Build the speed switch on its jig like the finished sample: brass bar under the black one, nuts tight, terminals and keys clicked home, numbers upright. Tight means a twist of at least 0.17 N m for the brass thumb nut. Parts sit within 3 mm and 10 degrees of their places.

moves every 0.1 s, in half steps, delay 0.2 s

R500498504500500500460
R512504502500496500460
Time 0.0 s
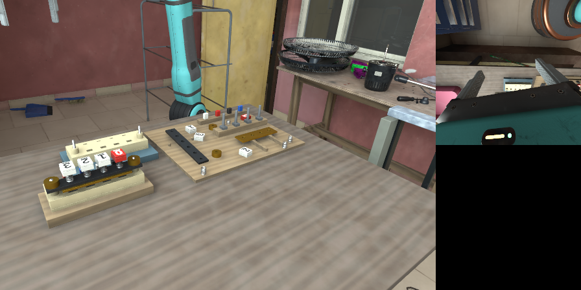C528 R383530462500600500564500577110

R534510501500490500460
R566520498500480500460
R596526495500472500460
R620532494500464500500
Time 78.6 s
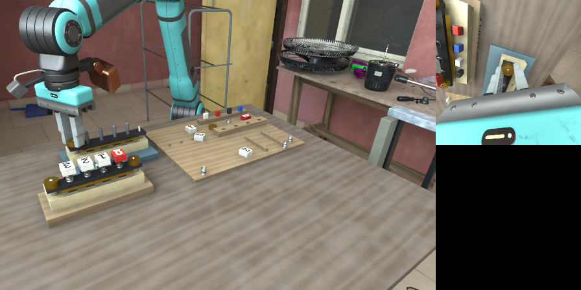C528 R424584403500600500410500543023

R500496502500606500500
R500496502500620500500
R498496502500626500500
R498496504500630500500
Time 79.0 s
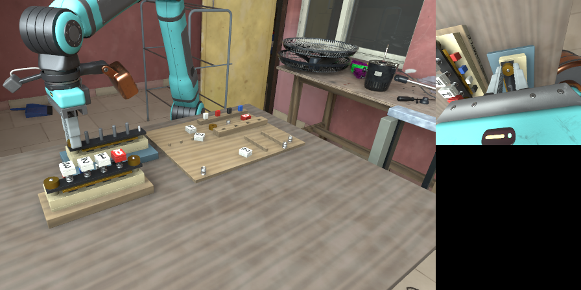C528 R424584403500600500445500583022

R498496504500630500500
R498496504500630500500
R498496504500630500500
R498496504500630500500
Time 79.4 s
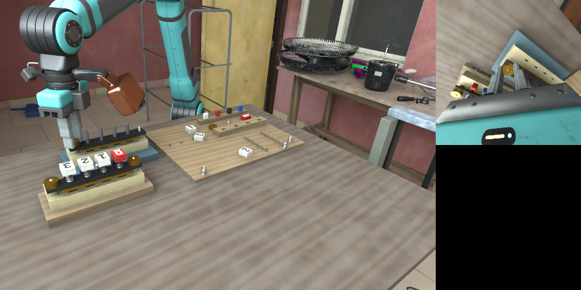C528 R425584403500600500522500598022

R498496504500630500500
R500496506500628500500
R500496506500628500500
R500496506500628500500
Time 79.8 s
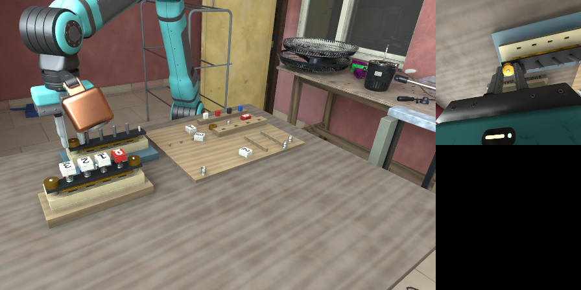C528 R424584403500600500586500551022

R500496506500630500500
R500496506500630500500
R500496506502630500500
R500496506502630500500
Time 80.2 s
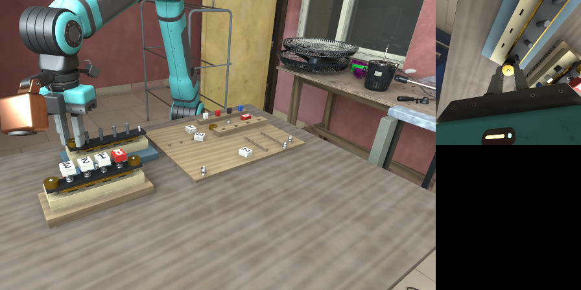C528 R424584403500600499596500474022

R500496506502630500500
R500496506500630500500
R502496506500628500500
R502496504500628500500
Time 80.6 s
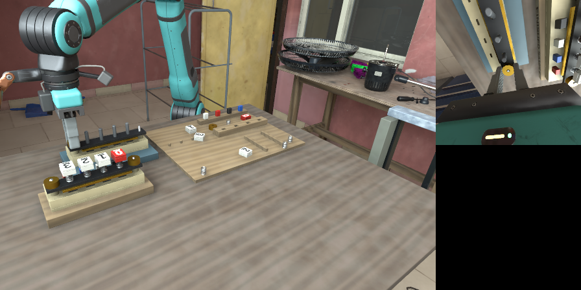C528 R424584403500600500547500412022

R502496504502628500500
R502496504502630498500
R502496504500630498500
R502496504500630500500
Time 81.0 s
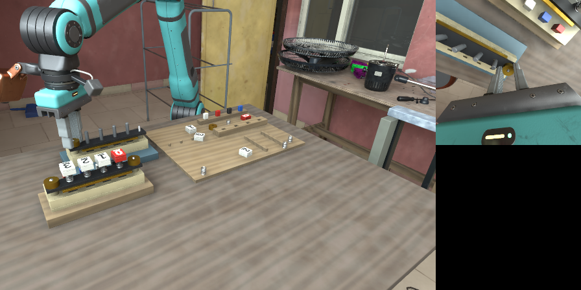C528 R424584403500600500469499405022

R502496504500628500500
R502496504502628498500
R500496502500628498500
R500496502500598498500
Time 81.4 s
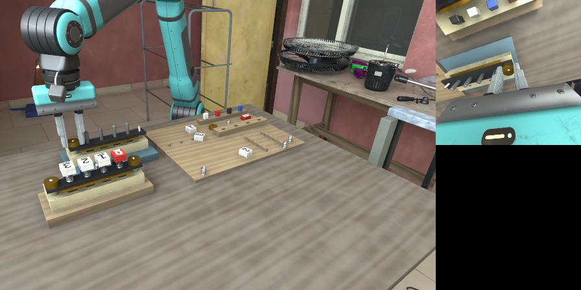C528 R424584403499600499410499457022

R500496502500554498500
hold
hold
hold
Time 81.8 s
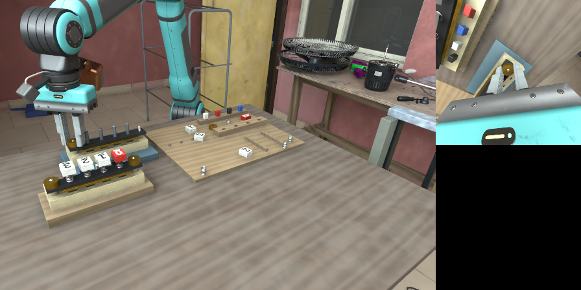C528 R424584403500600500400500509022

R500496502500500500507
hold
hold
hold
R500496504
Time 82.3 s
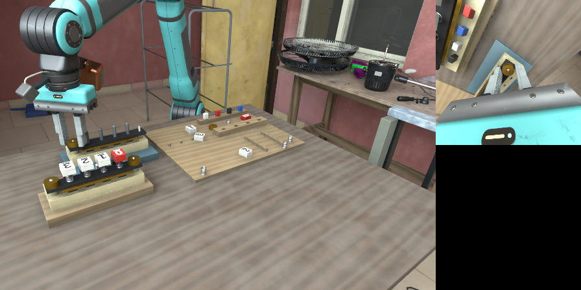C528 R424584403500600500400500509029

R500488504
R500478504
R500468502
R500464502
R500466502
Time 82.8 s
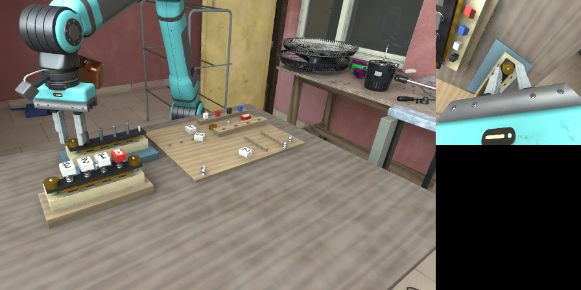C528 R424582403500600500400500509029

R500474502500486500500
R500484502500444500500
R500492502500400500500
R500496504500374500500
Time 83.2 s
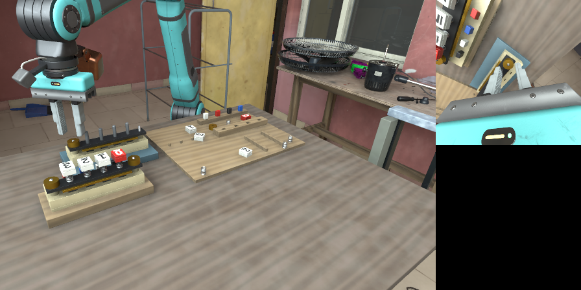C528 R424577403500600500400500508029

R498496504500368500500
R500496502500366500500
R500496502500366500500
R500498502498366500500
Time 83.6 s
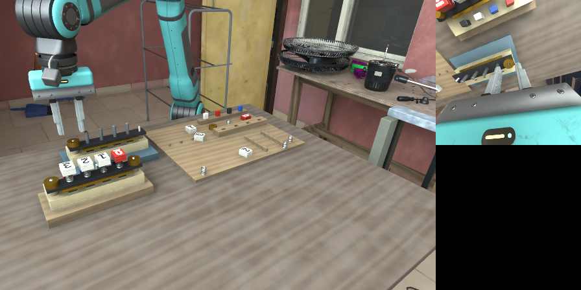C528 R424576403500600500418500443029

R500498504498366500500
R500496504498366500500
R500496502500366500500
R500496502500368500500
